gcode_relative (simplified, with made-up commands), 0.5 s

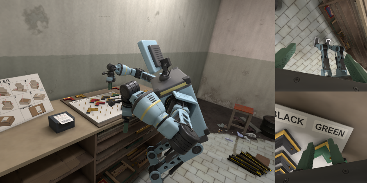R 565 -375 952, 0 -1 -100, -20 -98 1, 32. L 371 382 1043, 1 -26 -97, 0 -97 26, 110. Base. Camera 367 1129 1486, -5 -94 -34, -99 1 11

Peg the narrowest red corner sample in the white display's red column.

T1 G91 G1 X-29.0 Y-108.4 Z-2.4 A0.2 B-0.2 C-16.9 S31.6
